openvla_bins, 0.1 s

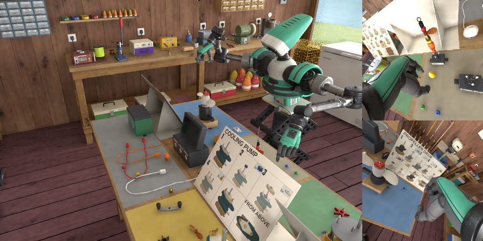R 148 -362 1805, 2 89 46, -91 20 -35, 25, tips 16 19 107, 17 75 108, 6 44 74, -10 40 66, -21 39 59. L 443 159 1256, -11 84 53, 54 -40 74, 26, tips 15 -18 124, 15 -75 125, 6 -44 74, -10 -41 66, -21 -39 60. Base. Camera 1657, -1 -89 -46

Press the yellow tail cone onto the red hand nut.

128 128 128 128 128 128 66 128 128 128 128 128 128 128 128 128 128 128 128 128 128 128 128 133 130 128 128 128 68 128 128 128 128 128 128 128 128 128 128 128 128 128 128 128 128 128 128
